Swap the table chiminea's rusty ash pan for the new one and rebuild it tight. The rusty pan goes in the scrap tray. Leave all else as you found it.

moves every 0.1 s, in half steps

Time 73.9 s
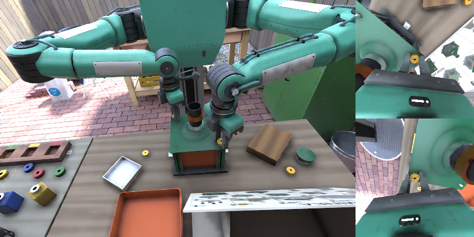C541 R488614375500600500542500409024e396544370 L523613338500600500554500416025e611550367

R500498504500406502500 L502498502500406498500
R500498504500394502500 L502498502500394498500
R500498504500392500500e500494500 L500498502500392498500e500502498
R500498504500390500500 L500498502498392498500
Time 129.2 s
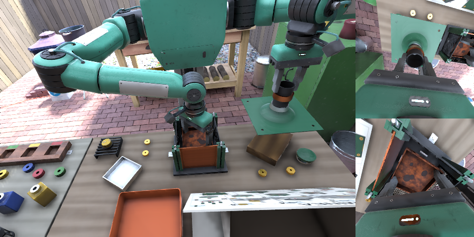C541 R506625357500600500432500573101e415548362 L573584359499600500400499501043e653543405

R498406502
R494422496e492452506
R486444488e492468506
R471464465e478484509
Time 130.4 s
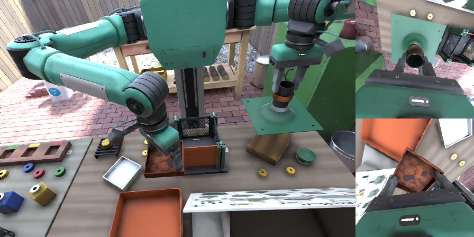C541 R480608320500600501433500575101e400541368 L573584359499600500400499501043e653543405

R442550424
R444560428498502500500e514532490
R450564435
R458556445498502500500
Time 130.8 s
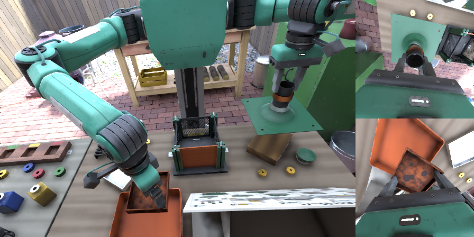C541 R468621304500600501434500576101e401548367 L573584359499600500400499501043e653543405

R463548455
R473536467
R483522479
R492508492
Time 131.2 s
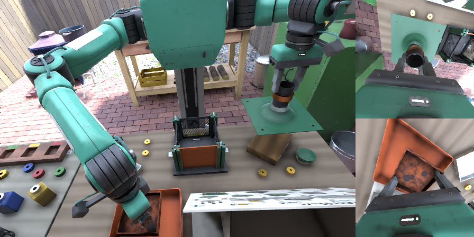C541 R462630295500600500435500576101e404554366 L573584359499600500400499501043e653543405

hold
hold
R498508502500502500500
R498522502
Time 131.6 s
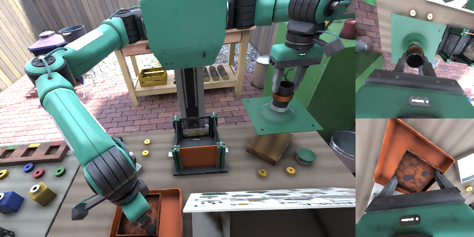C541 R462631295500600500435500576101e404554366 L573584359499600500400499501043e653543405

R500540504
R500552504
R498552502
R498540502
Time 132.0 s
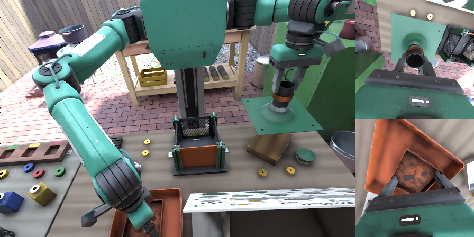C541 R462642295500600500436500576101e406560366 L573584359499600500400499501043e653543405

R500528504
R498516504
R498506502
R498504502
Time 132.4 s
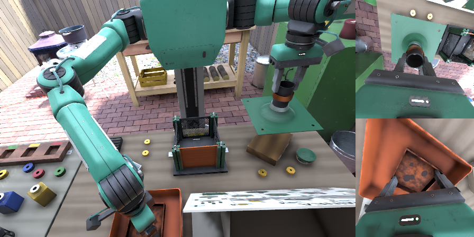C541 R462646295500600500436500576101e407562366 L573584359499600500400499501043e653543405

hold
hold
R498502502500500500490
R498500502500500500490
R498498502500500500493
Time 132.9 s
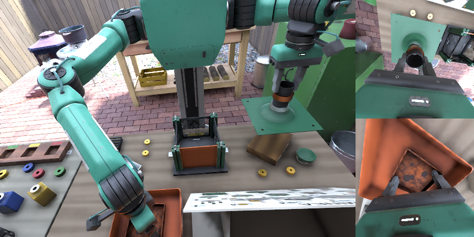C541 R462646295500600501436500577091e408563366 L573584359499600500400499501043e653543405

hold
hold
hold
R498498504
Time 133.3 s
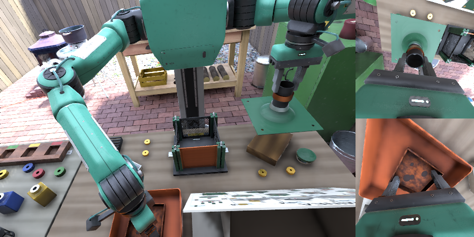C541 R462646295500600501436500576088e407562366 L573584359499600500400499501043e653543405

hold
hold
R498484502498500500497
R498468502
R498452504500500500500
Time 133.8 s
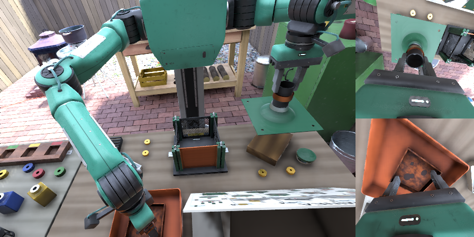C541 R462643295500600500436500576085e406561366 L573584359499600500400499501043e653543405

R498444508502502500500
R487448522500508500500
R475466543500514500500
R458480567500520500500
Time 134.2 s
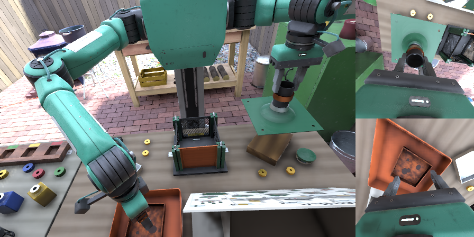C541 R459633299500600500440500580085e400555369 L573584359499600500400499501043e653543405

R448492585500524500500e423482544
R443496594500526498500
R443498598502528498500
R441506598502528500500
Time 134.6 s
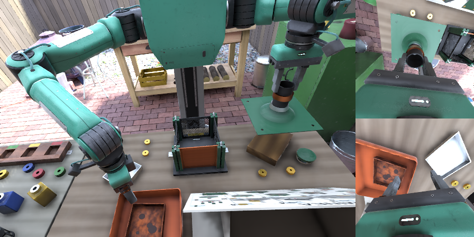C541 R447632319500600500457500590085e381552380 L573584359499600500400499501043e653542405

R443510594500528500500
R452516583500524500500
R460520571502520500500
R470516551502516500500
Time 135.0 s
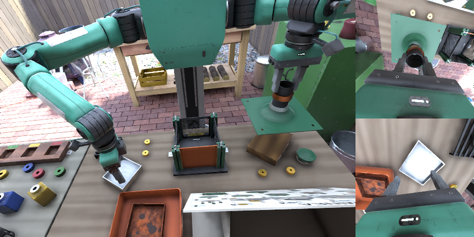C541 R438634335500600499472501596085e367552393 L573584359499600500400499501043e653542405

R481512531502510500500
R492506516
hold
hold
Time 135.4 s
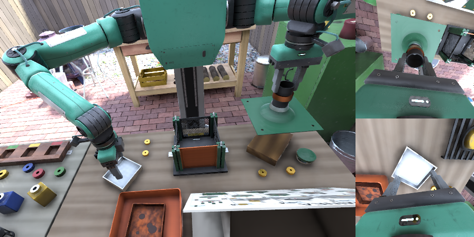C541 R434637340500600500478500598085e365553396 L573584359499600500400499501043e653542405

hold
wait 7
R500508502
R500522500e508506490
R500532498e510506486
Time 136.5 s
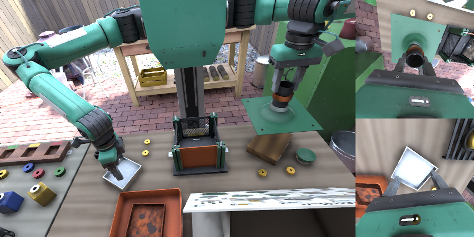C541 R434639340500600501478499598085e365554396 L573584359499600500400499501043e653542405

R498536498e510516488
R498530498498502500500e506518494
R500520502
R500510504
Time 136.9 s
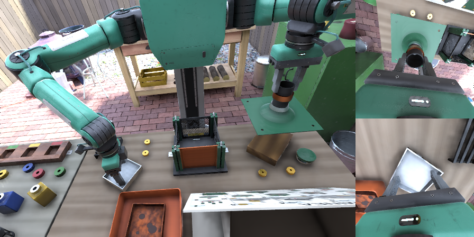C541 R434646339500600500479500598085e366556395 L573584359499600500400499501043e653543405

hold
hold
hold
R500498502500500500520
hold
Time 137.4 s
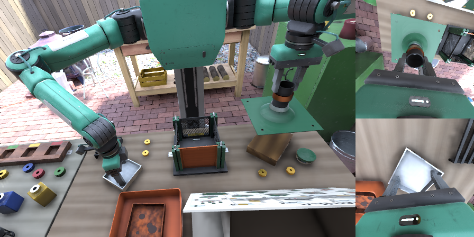C541 R434646339500600500479500598089e366557394 L573584359499600500400499501043e653543405

hold
hold
hold
hold
R500484504500498500500
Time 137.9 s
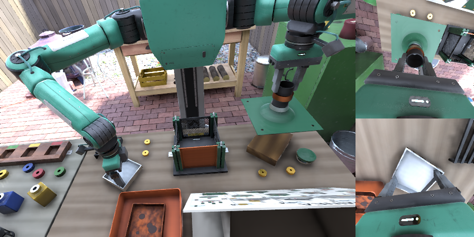C541 R434646340500600500479500598101e367557394 L573584359499600500400499501043e653543405

R504470504500496500500
R516452504500494500500
R530438509500490500500
R548426513500486500500
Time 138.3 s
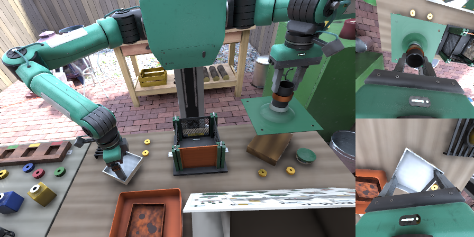C541 R439635341500600500473500596101e366553394 L573584359499600500400499501043e653543405

R560418516500484500500e521466473
R566416518500482500500e527462471 Le498502496
R568416518500482500500e529464469
R570420518500482500500e533466467
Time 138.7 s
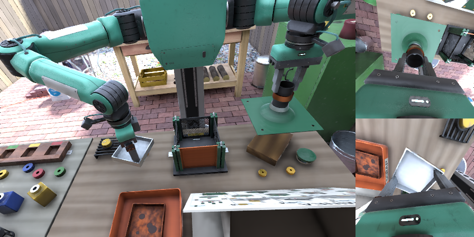C541 R453618344500600500460500592101e371545389 L573584359499600500400499501043e653543405

R574424518500482500500e539466463
R583438522500484500500e551472455
R593456525500484500500e561476450
R599478525500482500500
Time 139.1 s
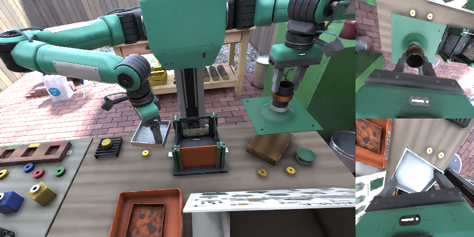C541 R472606349500600500449500586101e382539380 L573584359499600500400499501043e653543405

R601490525500482500500
R601496527500484498500
R601498527500484498500
R591502525500484500500
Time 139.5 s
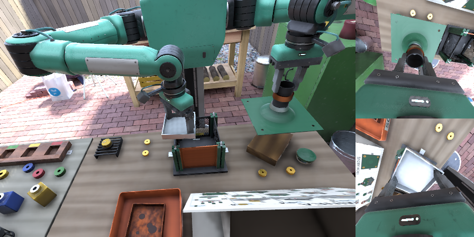C541 R495606354500600500438500578101e401538368 L573584359499600500400499501043e653543405

R579508522500486500500e579504466
R556520516500490498500e557510478
R532534509500492498500
R510556504
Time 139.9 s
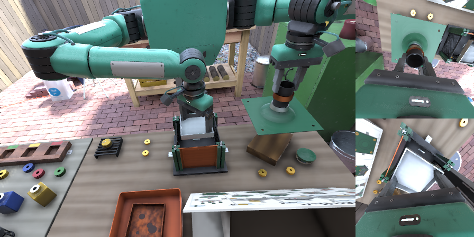C541 R506612357500600500432500574101e414540363 L573584359499600500400499501043e653543405

R500572504
R496574502
R498568502498500500500
R498550502
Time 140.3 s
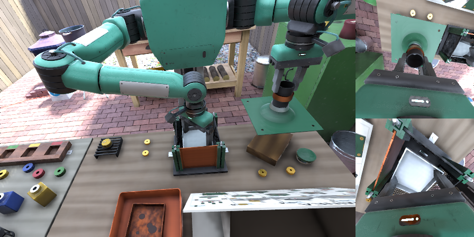C541 R506627357500600500432500574101e415550362 L573584359499600500400499501043e653543405

R498532502
R498514502
R498502504
hold
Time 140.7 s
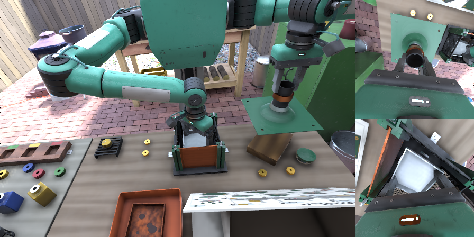C541 R506632357500600500432500574101e416553362 L573584359499600500400499501043e653543405

hold
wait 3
R498506502
R498518502500502500500
R498532502500504500500
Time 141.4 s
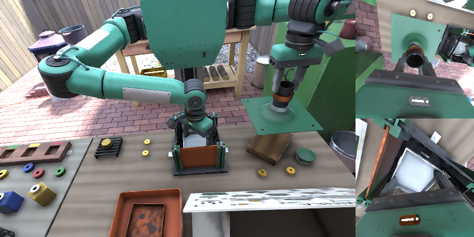C541 R506634357500600500433500574101e416554362 L573584359499600500400499501043e653543405

R496538502500504500500
R496534502
R498526502
R498518502
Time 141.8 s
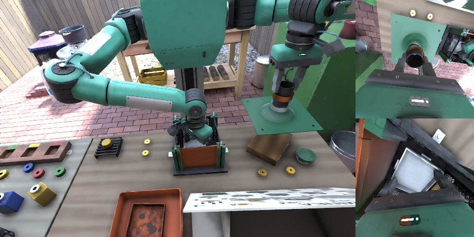C541 R506642357500600500434500575101e417559362 L573584359499600500400499501043e653543405

R498514502
hold
R498502502
hold
hold
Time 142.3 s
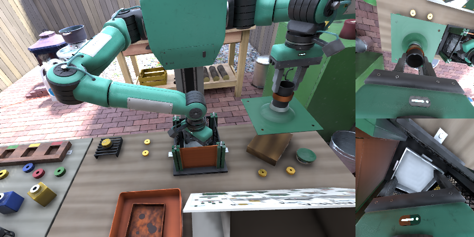C541 R506643357500600500434500575101e417560362 L573584359499600500400499501043e653543405

R498500502500500500490
R498498502500500500490e504494498
R498496502500500500490
hold
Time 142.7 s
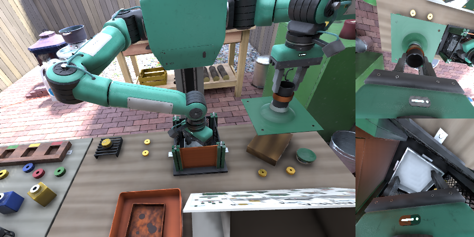C541 R506643357500600500434500575087e417559362 L573584359499600500400499501043e653543405

R498496504500500500503
hold
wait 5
R496500502
hold
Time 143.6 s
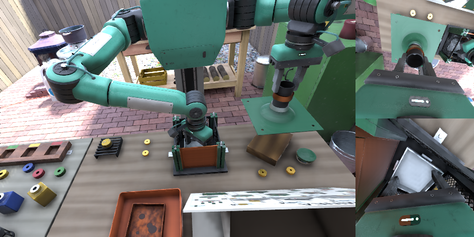C541 R506643357500600500434500575090e417559362 L573584359499600500400499501043e653543405

hold
hold
R498484502500500500474
R498468502
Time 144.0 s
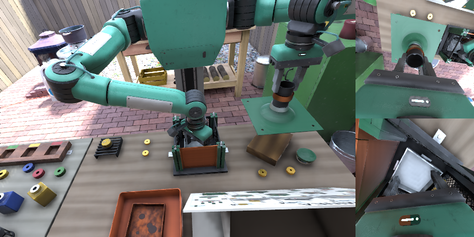C541 R505641357499600500434500575075e417558362 L573584359499600500400499501043e653543405

R498446502
R498426504
R500410504
R500400504
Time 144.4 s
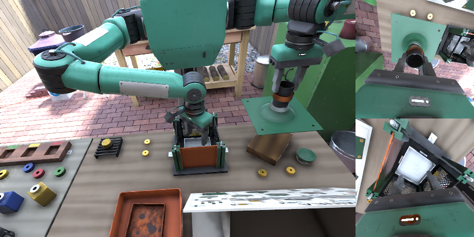C541 R506625357500600500434500575064e415550362 L573584359499600500400499501043e653543405

R498404504
R494418502
R480442505500506498500
R460462509500510498500e459474517
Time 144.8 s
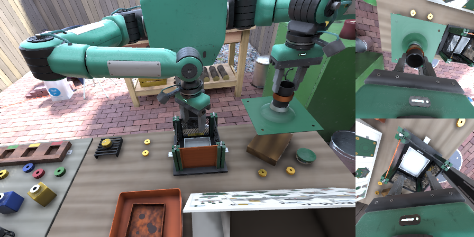C541 R503609358500600500436500577064e412541364 L573584359499600500400499501043e653543405

R432478514500516500500
R409488517500520500500
R395498519500520500500
R389502521500522500500
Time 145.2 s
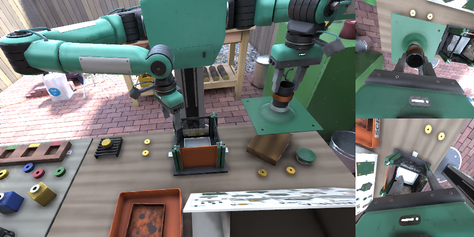C541 R483607360500600500448501585064e394538372 L573584359499600500400499501043e653543405

R389508521500522500500
R391514521502522502500e410508569
R393524521502522502500e416514574
R395532519500522500500e422520580
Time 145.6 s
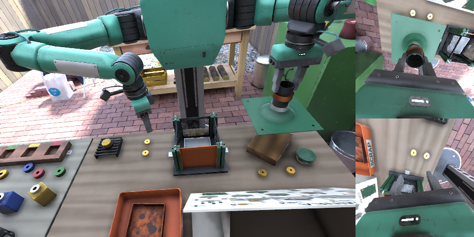C541 R459611364500600500463500593064e373541388 L573584359499600500400499501043e653543405

R397538519500522500500e426522584
R397542519500524502500e431522586
R399542519500522502500
R401542519500522500500
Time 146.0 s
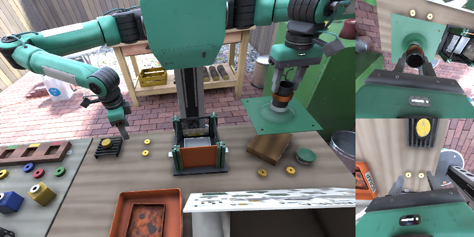C541 R437621368500600500480500598064e357546407 L573584359499600500400499501043e653543405

R399540517500522500500
R401538517500522502500
R413534517500520502500
R428530516500516500500
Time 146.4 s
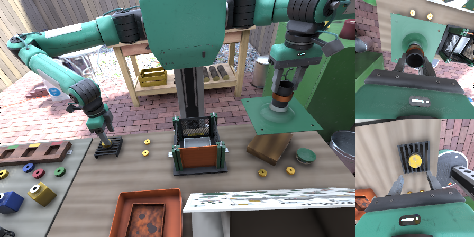C541 R417629371500600500495500600064e348550427 L572584359499600500400499501043e653543405

R448520510498512500500
R468512507500508502500
R484506504
hold
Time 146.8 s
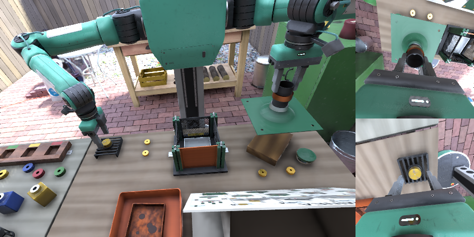C541 R410632372500600501500499600064e346551434 L573584359499600500400499501043e653543405

hold
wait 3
R502498502
R504498502
hold
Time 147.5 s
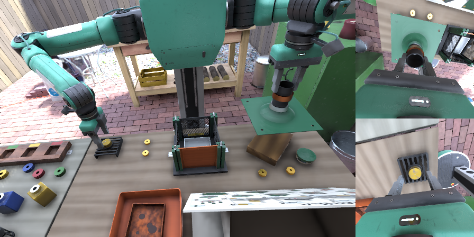C541 R411632372500600500500500600064e346551433 L572584359499600500400499501043e653543405

hold
hold
R500498502
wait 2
R500508502
R500520504
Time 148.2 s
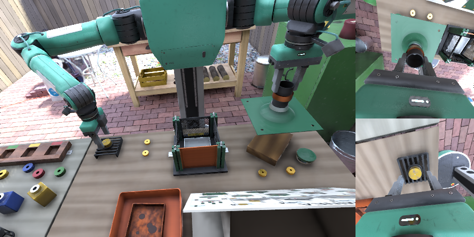C541 R411633372499600500500500600064e346551433 L573584359499600500400499501043e653543405

R500528504
R500532504498498498500e504500486
R500528502e504500488
R500518502
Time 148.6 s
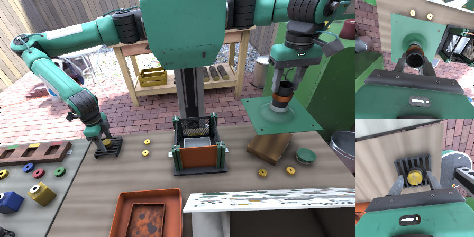C541 R411640372500600500499500600064e347552432 L573584359499600500400499501043e653543405

R500508504
hold
hold
hold
R500498502500500500460
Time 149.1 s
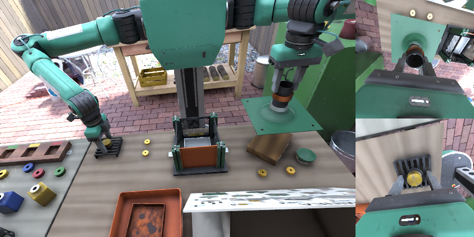C541 R411641372500600500499500600064e347552431 L573584359499600500400499501043e653543405

R500498502500500500460
R500498502500500500460
R500498502500500500490
R500498502500500500490
R500498502500500500490
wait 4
R504486502
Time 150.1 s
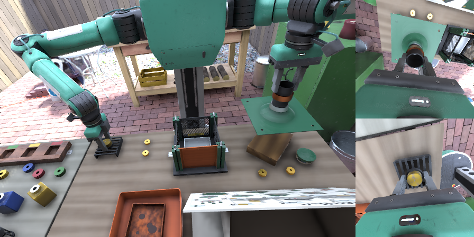C541 R411641372500600500499500600048e347552431 L573584359499600500400499501043e653543405

R508470500
R526456497
R548444493
R570440490
